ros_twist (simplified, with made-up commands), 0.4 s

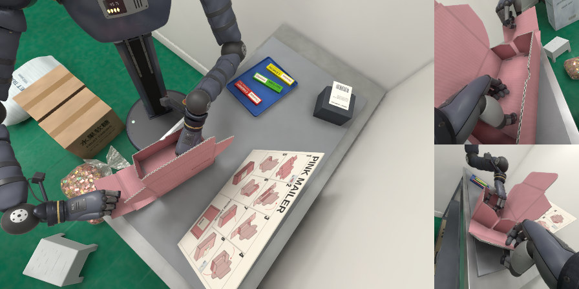R 532 -260 902, 7 41 -91, 16 89 42, 0, tips 17 36 106, 20 53 104, 6 45 63, -10 43 56, -22 42 51. L 474 1 875, 0 0 -100, -72 70 0, 46, tips 15 -16 124, 21 -77 125, 4 -77 125, -13 -78 121, -28 -80 109. Camera 716 -47 1617, -28 21 -94, 44 90 7

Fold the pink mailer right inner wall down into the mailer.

right_twist: {linear: {x: -0.003, y: 0.014, z: 0.032}, angular: {x: -0.27, y: 0.05, z: 0.01}}
right_gripper: {position: 0.000}
right_thumb: {thumb_x: 0.000, thumb_y: 0.005, thumb_z: -0.001}
right_index: {index_x: 0.000, index_y: -0.003, index_z: 0.002}
right_middle: {middle_x: 0.000, middle_y: 0.000, middle_z: 0.000}
right_ring: {ring_x: 0.000, ring_y: 0.000, ring_z: 0.000}
right_little: {little_x: 0.000, little_y: 0.000, little_z: 0.000}
left_twist: {linear: {x: 0.001, y: -0.001, z: -0.001}, angular: {x: 0.00, y: 0.00, z: 0.00}}
left_gripper: {position: 0.031}
left_thumb: {thumb_x: 0.000, thumb_y: 0.000, thumb_z: 0.000}
left_index: {index_x: 0.001, index_y: 0.000, index_z: 0.003}
left_middle: {middle_x: 0.000, middle_y: 0.000, middle_z: 0.000}
left_ring: {ring_x: 0.000, ring_y: 0.000, ring_z: 0.000}
left_little: {little_x: 0.000, little_y: 0.000, little_z: 0.000}
